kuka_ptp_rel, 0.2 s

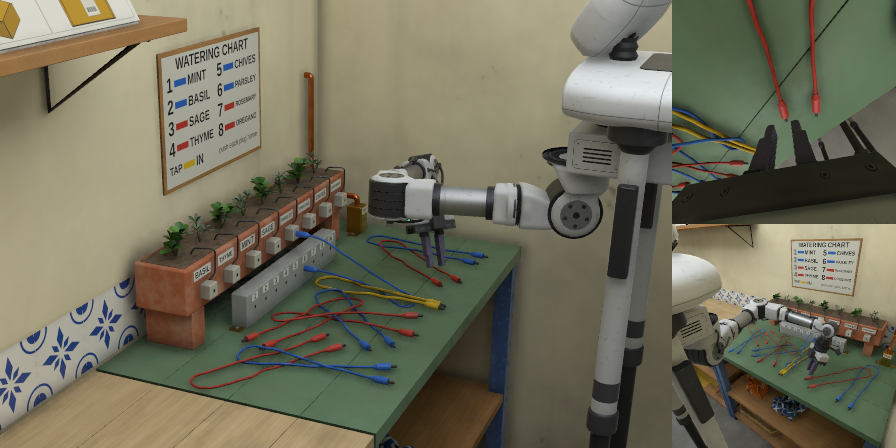R joints -20 90 96 107 -103 -99 133, 589 -210 59, -27 23 -94, -63 -77 -1, 21. Torso joints 606. Base. Camera -127 1947 928, 39 -86 -33, -91 -41 1

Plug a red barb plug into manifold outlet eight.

PTP_REL {A1 0.16, A2 -1.58, A3 1.24, A4 -0.42, A5 1.56, A6 0.73, A7 0.86}
